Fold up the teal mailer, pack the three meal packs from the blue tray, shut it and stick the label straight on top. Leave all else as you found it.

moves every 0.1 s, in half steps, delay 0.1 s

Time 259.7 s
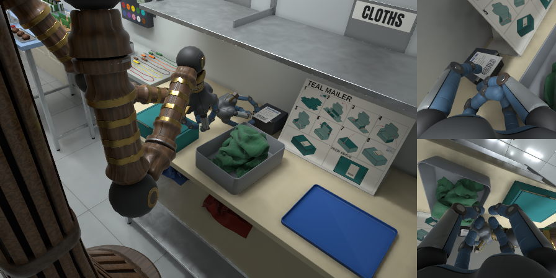C538 R498668486512596526465480592020t500480679i519500679m500520679r480500678e459641376 L557699547593535512522475406000t500483652i527500679m500524612r472500679e408630493

L512498497t500497497
Lt500497496
Lt500497496
L496496500t500497496
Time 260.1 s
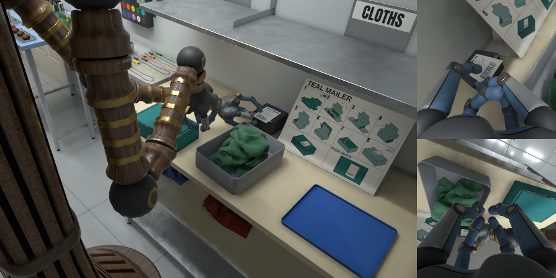C538 R498668486512596526465480592020t500480679i519500679m500520679r480500678e459641376 L558699547593535512522475406000t500483651i527500679m500524611r472500679e410629493

hold
Lt500497497
Lt500497498
Lt500492491i497500500r503500500
Lt500492491
Lt500492491i497500500r503500500
Lt500493492i497500500m500502500r503500500
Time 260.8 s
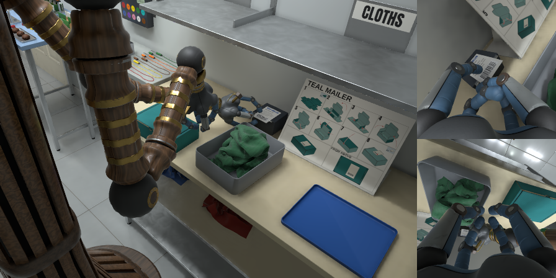C538 R498668486512596526465480592020t500480679i519500679m500520679r480500678e459641376 L558699547593535512522475406000t500481650i524500679m500523611r475500679e410629493

Lt500493492i497500500r503500500
Lt500493492i497500500m500502500r503500500
Li497500500r503500500
Li497500500m500502500r503500500
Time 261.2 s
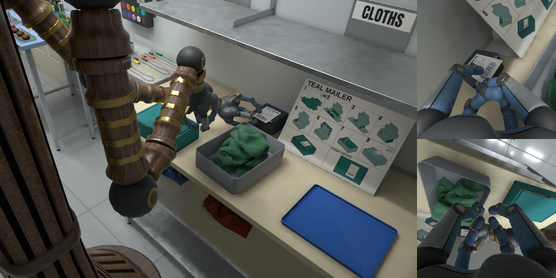C538 R498668486512596526465480592020t500480679i519500679m500520679r480500678e459641376 L558699547593535512522475406000t500481650i521500679m500523611r479500679e410629493

Lt500492491i497500500r503500500
Li497500500r503500500
Li497500500r503500500
Lt500494493i497500500m500503499r503500500
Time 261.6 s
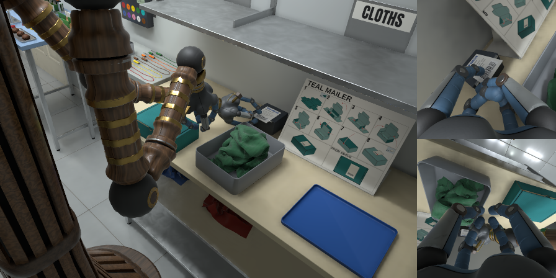C538 R498668486512596526465480592020t500480679i519500679m500520679r480500678e459641376 L558699547593535512522475406000t500480649i518500679m500522611r482500679e410629493

Li497500500m500503499r503500500
Li497500500r503500500
Li496500499r503500500
L496496500i495500498r504500499
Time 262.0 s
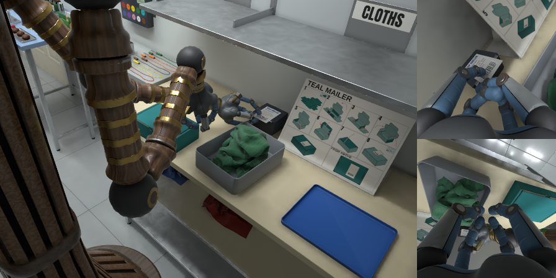C538 R498668486512596526465480592020t500480679i519500679m500520679r480500678e459641376 L558699547593535512522475406000t500480650i514500679m500523610r485500679e410629493

Lt500493492i495500498r505500498
Li495500498r505500498
Li495500498r505500498
Lt500493492i495500498r505500498
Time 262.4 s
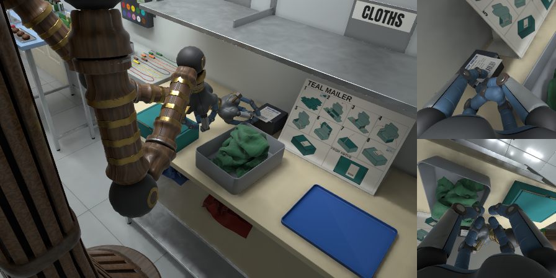C538 R498668486512596526465480592020t500480679i519500679m500520679r480500678e459641376 L558699547593535512522475406000t500480649i509500677m500522611r490500678e410629493

Lt500494493i495500498r505500498
L498492500498500502500
L498488502i494500497r506500497
L500486502498500504500i493500496r506500497
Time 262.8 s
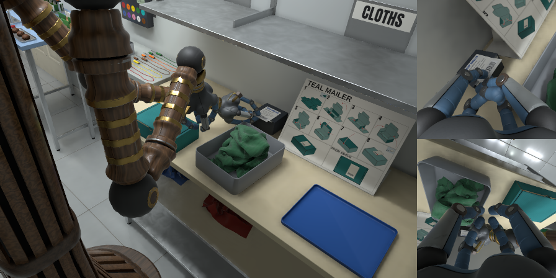C538 R498668486512596526465480592020t500480679i519500679m500520679r480500678e459641376 L558698547593536512522475406000t500480649i508500677m500522610r491500678e409629493

L500486500496500504500i493500496r507499496
L500486500496500504500r507499496
L500486502496500504500t500493492i493500496
L500482502496500504500r507500496
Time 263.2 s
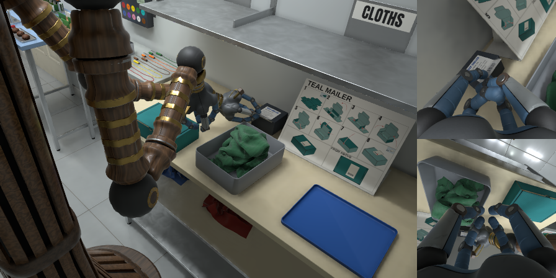C538 R498668486512596526465480592020t500480679i519500679m500520679r480500678e459641376 L559696548591539511523472407000t500481650i508499677m500523610r492500677e409629493

L500478504495500506500
L502478504495500506500
L503476506496500504500
L503476506494500503500
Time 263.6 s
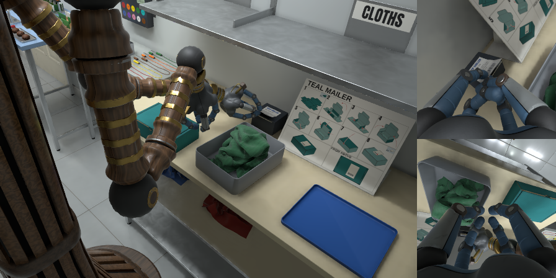C538 R498668486512596526465480592020t500480679i519500679m500520679r480500678e459641376 L560691549590543509524470408000t500480649i508500677m500522610r492500677e410629493

L503474506493500505500
L502472504
L500470504498500502500
L495464506500500500500
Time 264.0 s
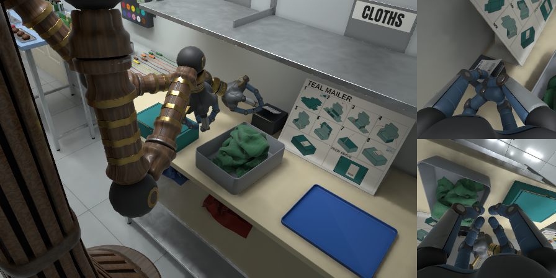C538 R498668486512596526465480592020t500480679i519500679m500520679r480500678e459641376 L561685550589546508525468409000t500480650i508500677m500523610r492500677e410628493

L489458507502500498500
L473456509507500495500
L459456512509500491500
L457464510509500491500
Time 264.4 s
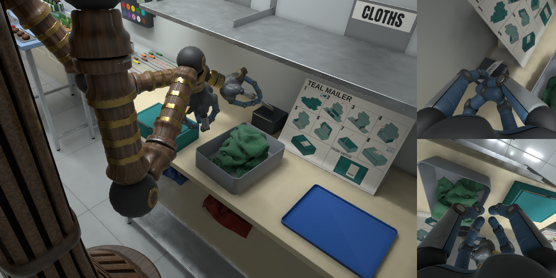C538 R498668486512596526465480592020t500480679i519500679m500520679r480500678e459641376 L556677552590542510524471407000t500480649i508500677m500522610r492500677e404632491

L467472507507500491500
L481486504
R498500500
hold
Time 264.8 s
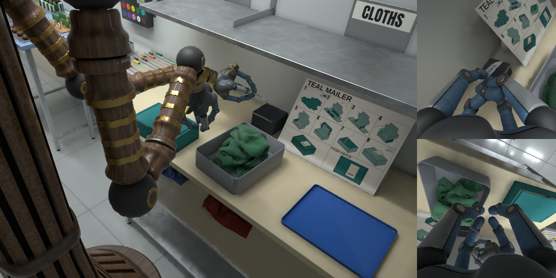C538 R498668486512596526465480592020t500480679i519500679m500520679r480500678e459641376 L552673553592539511523472407000t500480650i508500677m500522610r492500677e399634490

hold
hold
hold
hold
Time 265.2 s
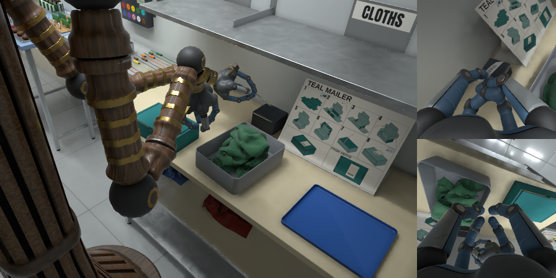C538 R498669486512596526465480592020t500480679i519500679m500520679r480500678e459641376 L552674553592538511523472407000t500480649i508500677m500522610r492500677e399634490

R494498499
hold
hold
hold
L478496496500502500500
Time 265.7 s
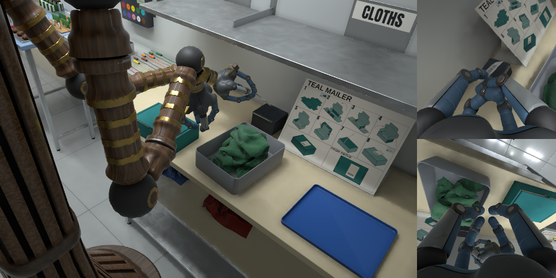C538 R497668486512596526465480592020t500480679i519500679m500520679r480500678e459641376 L552674553592538511523472407000t500480650i508500677m500522610r492500677e399634490

L456494494500504498500
L429494489500506496500
L409492485498510496500
L397492484498510496500
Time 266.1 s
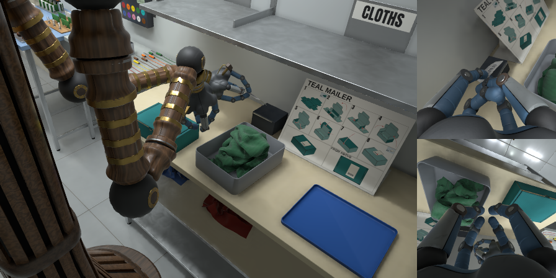C538 R497668486512596526465480592020t500480679i519500679m500520679r480500678e459641376 L541673551592538508519472406000t500480650i508500677m500523610r492500677e386639487

R498498500 L393492483499510494500
L393496483499510494500
L395496484497508494500
L397498482
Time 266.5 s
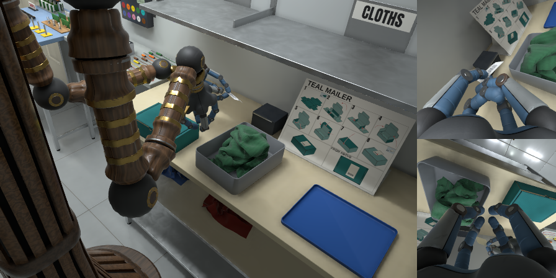C538 R497668486512596526465480592020t500480679i519500679m500520679r480500678e459641376 L518672548594535502512471405000t500480649i508500677m500522610r492500677e367643483

L395500482498502496500
L395500482499500494500
L397502482499496494500e404494474
L399506482498492496500e400488474
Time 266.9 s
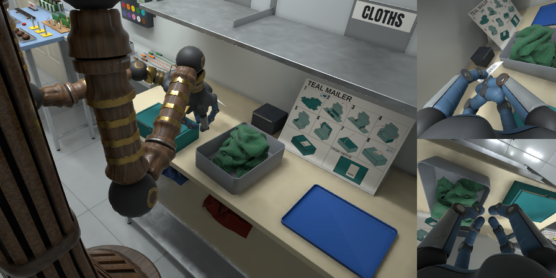C538 R497668486512596526465480592020t500480679i519500679m500520679r480500678e459641376 L496671544595532501511469406000t500480650i508500677m500523609r492500677e346643476

L401508480498490496500e400484470
L401508480497488494500
L401508480497486494500
L401508480498486496500
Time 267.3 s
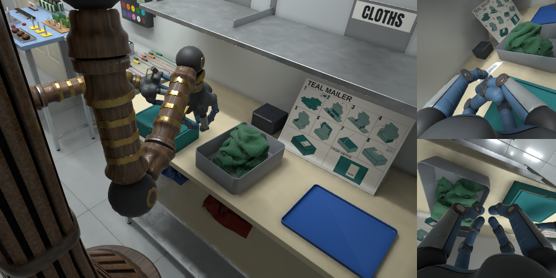C538 R497668486512596526465480592020t500480679i519500679m500520679r480500678e459641376 L474673540595529508518467407000t500480649i508500677m500522610r492500677e324638468

R498500500 L403510480498486496500
R495502514500502500500 L420518480498488498500
R489504531498504502500 L441528482496492500500
R481510554496508504500 L465534487496496500500
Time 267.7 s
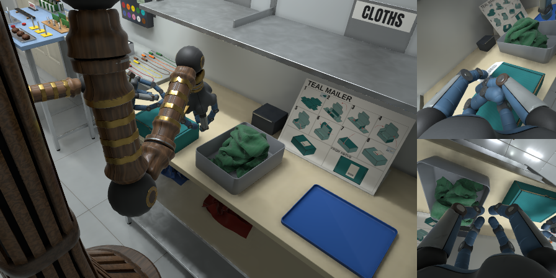C538 R496669488512596526466480592020t500480679i519500679m500520679r480500678e458642381 L455676536594528517527465410000t500480650i508500677m500523609r492500677e309631460

R475516574496512504500 L481538488496498502500e488494499
R471516586494512503500 L487536487493500505500
R469516589494512503500 L489528487493500507500
R467516589496512502500 L489520487491500509500
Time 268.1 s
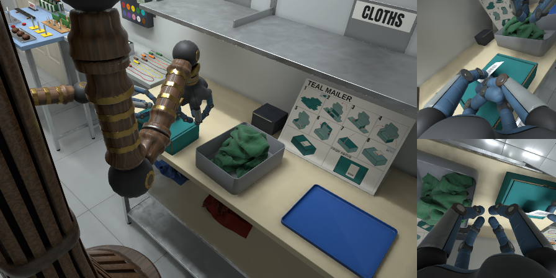C538 R491672505511597520475483595020t500480679i519500679m500520679r480500678e453643402 L451684534593531517529462412000t500480649i508500677m500522610r492500677e307630460

R467514587496512502500 L491516487487500511500
R469514587496514504500 L493516489482500516500
R471516588496514504500 L495518491478502520500
R474516584496512504500 L498516496474500524500
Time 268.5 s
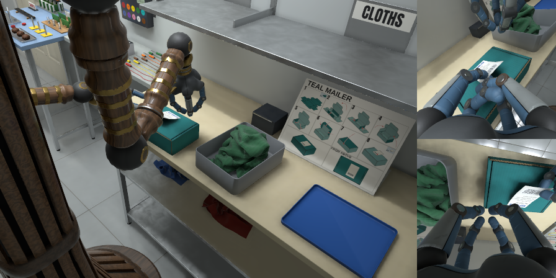C538 R484676525510598515485487598020t500480679i519500679m500520679r480500678e447640423 L449689532590542513533455417000t500480650i508500677m500523609r492500677e309631459

R474514576496510504500 L498514498476500524500
R481510554498508502500e478478560 L498510498482500518500e521510510
R487504533500506500500 L498506496487500511500
R493500513 L499502494493500505500
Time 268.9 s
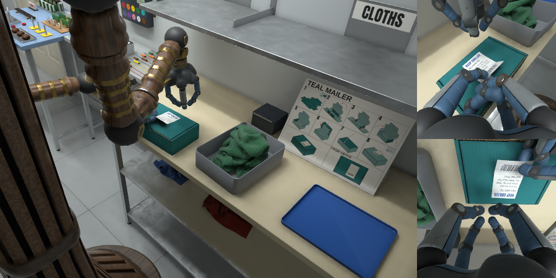C538 R479680541509599510493491599020t500480679i519500679m500520679r480500678e442635437 L448693531582556505540447425000t500480649i508500677m500522610r492500677e313633460

L500498496
hold
hold
hold
